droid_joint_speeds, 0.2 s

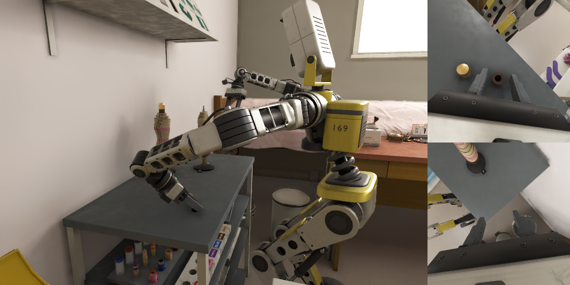R joints 101 40 -81 78 -72 92 -38, 521 -167 239, 6 33 -94, 98 -17 0, 60. L joints 78 89 -103 82 -52 96 -134, 254 447 23, -36 -61 -70, -86 51 0, 48. Torso joints 284. Base. Camera -233 1014 391, 58 -78 -23, -81 -59 0

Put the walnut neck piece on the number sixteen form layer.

[0.00, 0.00, 0.00, 0.00, 0.00, 0.00, 0.00, 0.46, -0.01, -0.01, -0.01, -0.01, 0.00, -0.01, -0.01, 0.56, 0.000, 0.000, 0.000, 0.00]
